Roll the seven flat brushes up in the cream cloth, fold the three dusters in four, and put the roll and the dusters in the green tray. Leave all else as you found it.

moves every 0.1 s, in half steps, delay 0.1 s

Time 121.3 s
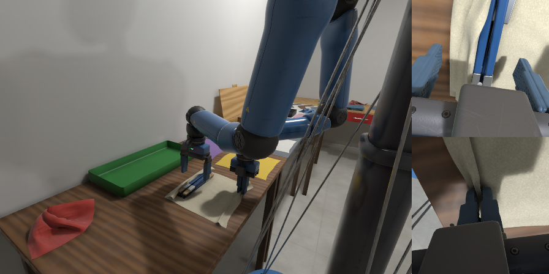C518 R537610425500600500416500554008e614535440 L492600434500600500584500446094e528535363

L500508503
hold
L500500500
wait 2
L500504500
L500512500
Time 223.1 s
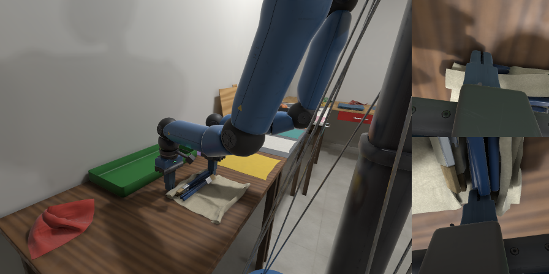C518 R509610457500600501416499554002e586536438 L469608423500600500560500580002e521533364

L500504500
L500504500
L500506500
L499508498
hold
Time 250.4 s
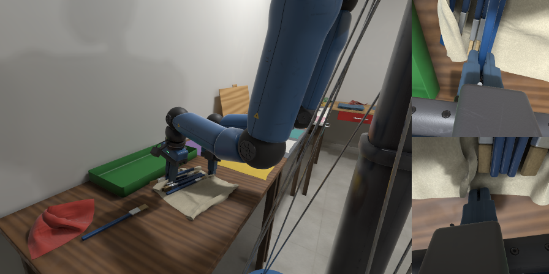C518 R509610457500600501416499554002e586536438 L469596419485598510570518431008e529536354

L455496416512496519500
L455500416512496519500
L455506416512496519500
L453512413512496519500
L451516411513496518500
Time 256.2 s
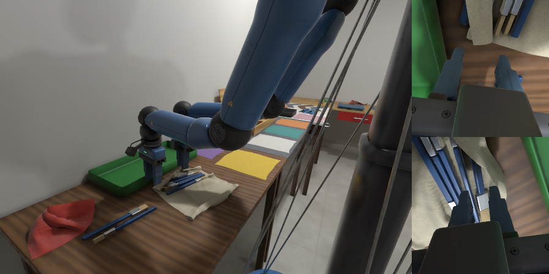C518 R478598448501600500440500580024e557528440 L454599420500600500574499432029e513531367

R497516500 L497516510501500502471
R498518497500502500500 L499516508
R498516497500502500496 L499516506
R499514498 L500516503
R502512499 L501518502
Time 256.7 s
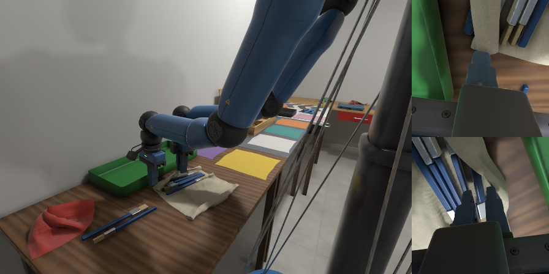C518 R478603447500600500441500581017e556528440 L454604422500600500574500432000e512530368

R500510500 L501520502
R500510500 L503518500
R501508502 L501516502
R500506500 L500512500
R500504500 L500508500
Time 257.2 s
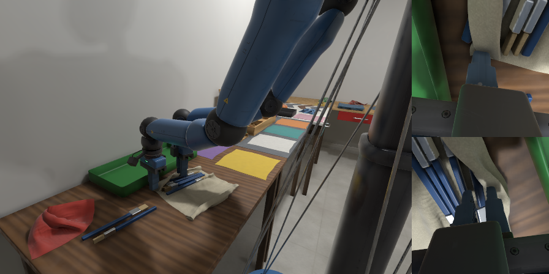C518 R478606447500600500441500581017e555527440 L454608422500600500574500432000e511530369

hold
hold
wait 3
L500502500
L500504500
L500504500
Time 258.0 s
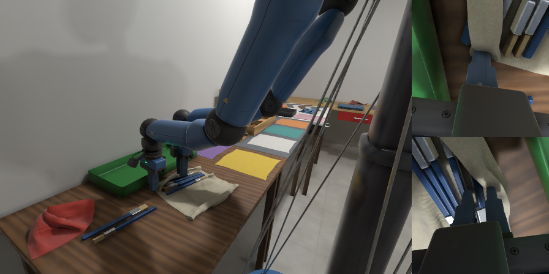C518 R478606447500600500441500581017e555527440 L454609422500600500574500432000e511530369

L502506499
hold
hold
hold
L500506500
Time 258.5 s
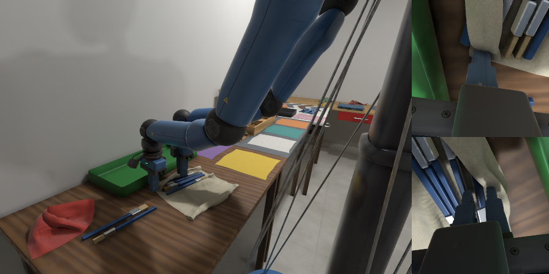C518 R478606447500600500441500581017e555527440 L454610422500600500574501432000e511530369

hold
hold
hold
R500502500
R500504500
R500508500
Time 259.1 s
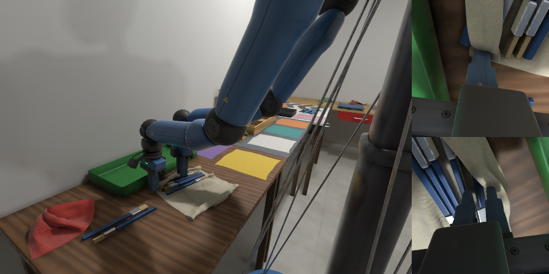C518 R478606447500600500441500581017e555527440 L454610422500600500574500432000e511530370

R499510498
R499510498
R498510501
R500500500
hold
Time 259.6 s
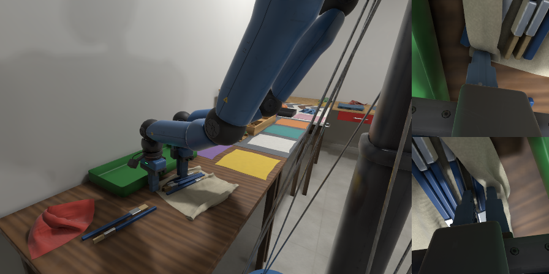C518 R478608447500600500441500581017e554527440 L454610422500600500574501432000e510530370

hold
hold
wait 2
R498500501
R496500505
R495500506
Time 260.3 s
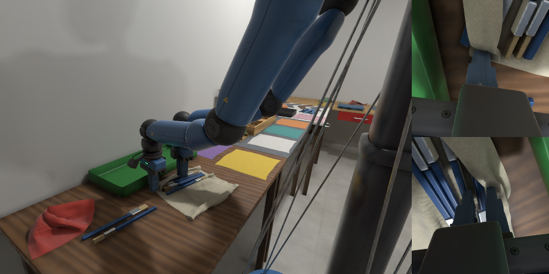C518 R478607447500600500441500581017e554527440 L454610422500600500574500432000e511530370

R496502505
R498506501
R500508500
R500500500
hold
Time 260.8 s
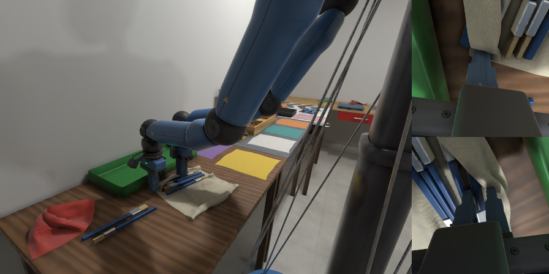C518 R477607448500600500441500581017e554527440 L454610422500600500574501432000e510530370

hold
hold
hold
hold
hold
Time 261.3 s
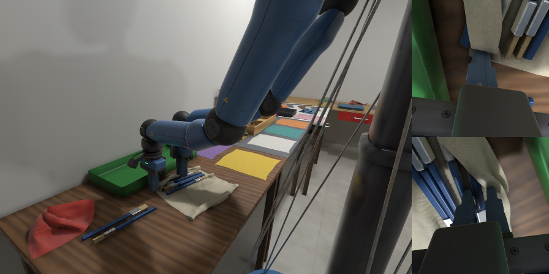C518 R477607448500600500441500581017e554527440 L454610422500600500574500432000e511530370

R502502499 L502508499
R502504499
R502506499502502499500 L502506499
hold
R500506497
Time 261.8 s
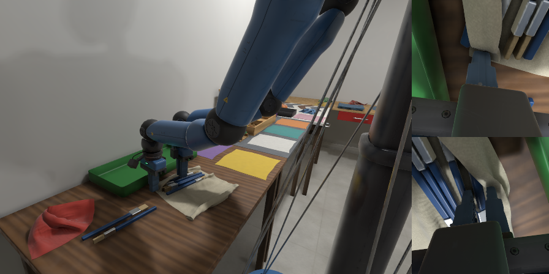C518 R478607447500600500442500581017e554527440 L454610422499600500574501432000e511530370

hold
R503508498
R504502495
hold
R500498497
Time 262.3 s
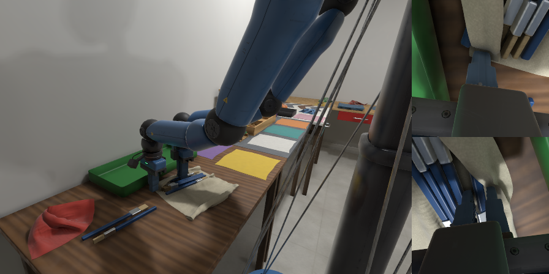C518 R478608447501600500442500581017e554527440 L454610422500600500574500432000e511530370

R502496499
R500492500
R497494502
R496500505
R495502506
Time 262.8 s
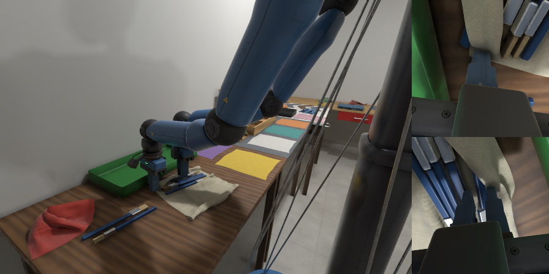C518 R478607447500600500442500581017e555527440 L454610422500600500574501432000e511530370

R495500506
R496500505
hold
hold
hold
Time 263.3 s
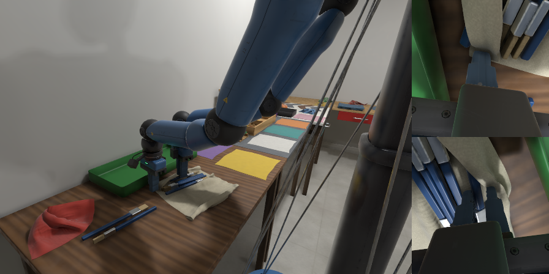C518 R478607448500600500442500581017e554527440 L454610422500600500574501432000e511530370

R499500498
R500502497498498501500
hold
R502504499
R500506500
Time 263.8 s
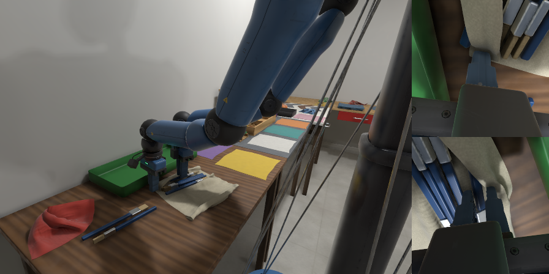C518 R478607447500600500441500581017e554527440 L454610422500600500574501432000e511530370

R500508500
R500506500
R500504500
R500504500
hold
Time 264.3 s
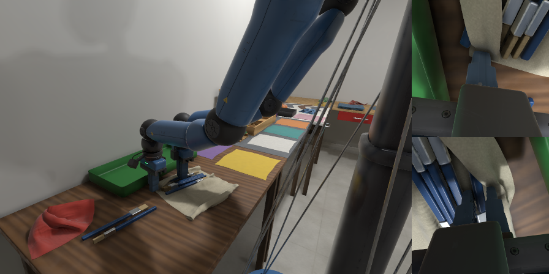C518 R478609447500600500441500581017e554527440 L454610422500600500574501432000e511530370

hold
hold
R498500501500500500483
hold
hold
hold
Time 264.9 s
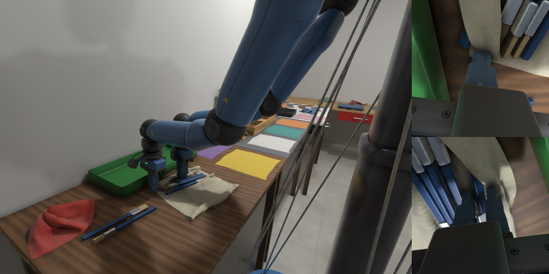C518 R478609447500600500441500581016e554527440 L454610422500600500574501432000e511530370

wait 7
R500498500
R500496500
R501498502
R505500504
R508500507
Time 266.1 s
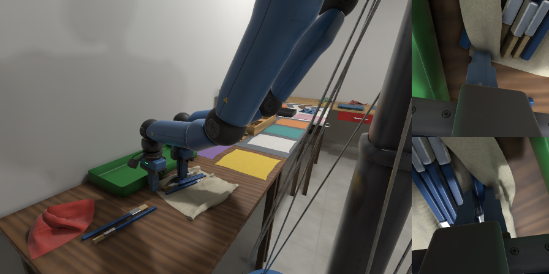C518 R478609447500600500441500581013e555527440 L454610422500600500574501432000e511530370

R508498507
R510500507
R510500507
R509500508
R508500507
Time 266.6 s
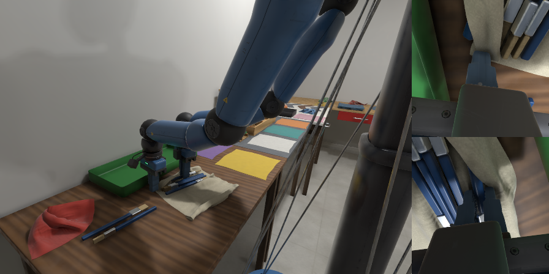C518 R481609449500600500441500581013e557528440 L454610422500600500574500432000e511530370

R509500508
R509500508
R510500507
R509500506
R506500505
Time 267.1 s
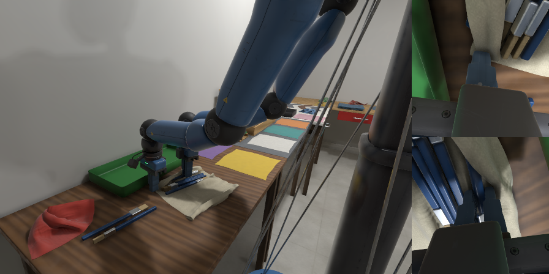C518 R483609451500600500441500581013e560530441 L454610422500600500573500432000e511530370

hold
R501500502
hold
hold
R501500502
R504500505
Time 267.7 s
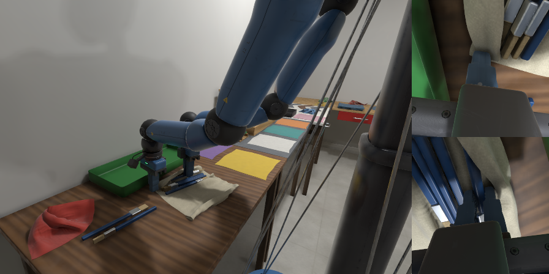C518 R484609452500600500441500581013e561530441 L454610422500600500574501432000e511530370

R508500507
R512500509
R514498512
R515498514
R519500516
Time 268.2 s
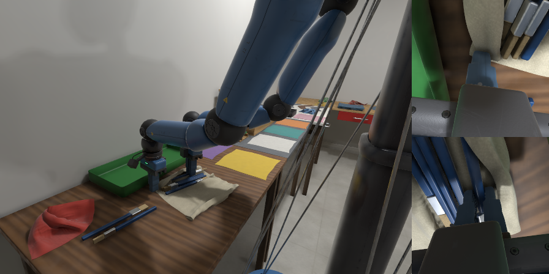C518 R488608454500600500441500581013e564531441 L454610422500600500574501432000e511530370

R520500517
R522500519
R522500519
R523500518
R523498518
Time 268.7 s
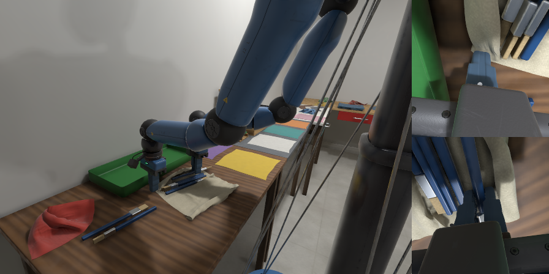C518 R493608459500600499441500581013e569533442 L454610422500600500573501432000e511530370

R519498516
R517500512
R517500512
R514500509
R509498506
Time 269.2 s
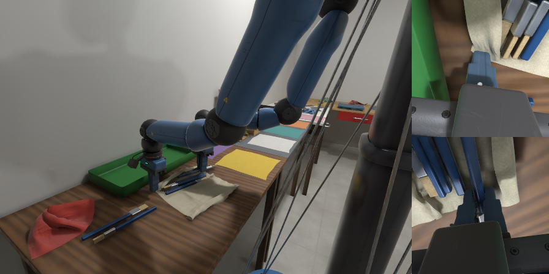C518 R498608462500600500441500581013e574534442 L454610422500600500574501432000e511530370

R508498504
R506494501500498500500
R502490499500496500500
R502484499502494499500
R502480499502492499500
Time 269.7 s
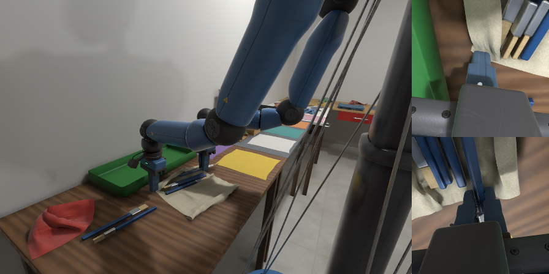C518 R500606463500600500439500579013e576535441 L454610422500600500574501432000e511530370

R502478499500492500500
R502478499500494500500
R500484500500494500500
R499490498500494500500
R499494498
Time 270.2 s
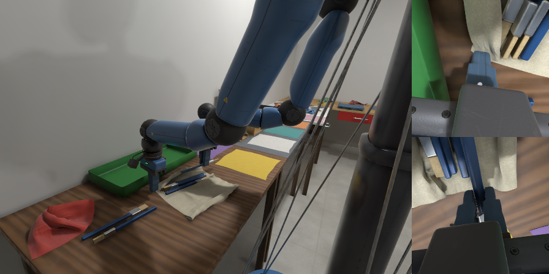C518 R501601463500600500434500575013e577535441 L454610422500600500574501432000e511530370

R500498500
hold
hold
R498494504500498500500 L500498497
R494484509501496502500 L500488497
R491476514502496503500 L499476498
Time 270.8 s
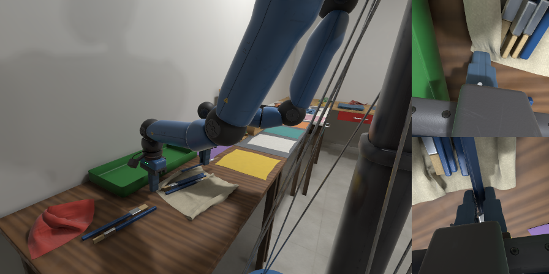C518 R500600463500600500433500574013e577535441 L454609422500600500574500432000e511530369

R489472518502494503500 L499464498
R487474520501494502500 L499464498
R480480520501494502500 L500468497500500500516
R471490522502492503500 L506474501
R462496526504490505500 L512480506499502498531
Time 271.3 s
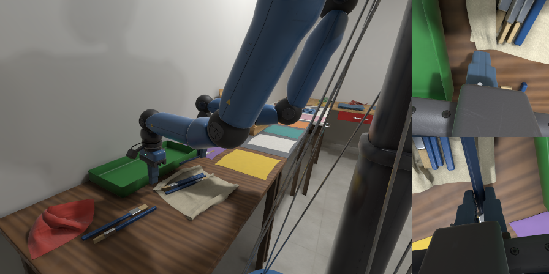C518 R496593468497600502429497570013e574534443 L454600422499600500574500432000e512531368

R451498531505488506500 L523484510499504498500
R445500536505488506500 L531484514500504500540
R440500537505488506500 L538486517500504500533
R439498538505488506500 L542488519500504500534
R445498536505488506500 L542492519
